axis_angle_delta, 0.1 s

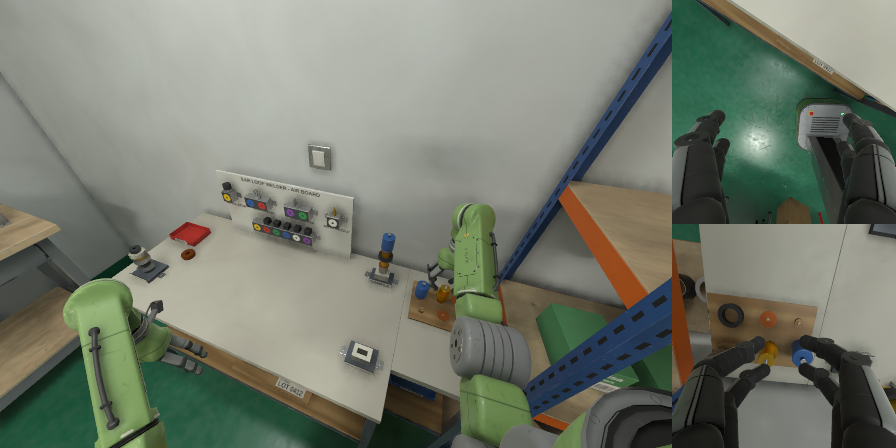R 542 -400 163, 0 1 -100, 33 94 1, 37, tips 18 -28 147, 18 25 147, -18 25 147, -18 -25 147. L 394 354 167, 0 0 -100, 0 -100 0, 126, tips 18 74 147, 18 -74 147, -18 -74 147, -18 74 147. Base. Camera 119 -10 775, 78 -9 -62, -12 -99 0

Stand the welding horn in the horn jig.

right position: 0.2 -4.9 -0.4; rotation: -0.16 0.04 -0.99 3.0; gripper: 2.4; thumb: 0.0 0.1 0.0; index: 0.0 -0.1 0.0; middle: 0.0 -0.1 0.0; ring: 0.0 0.1 0.0
left position: 0.0 0.0 0.0
base: 0.0 0.0 0.0
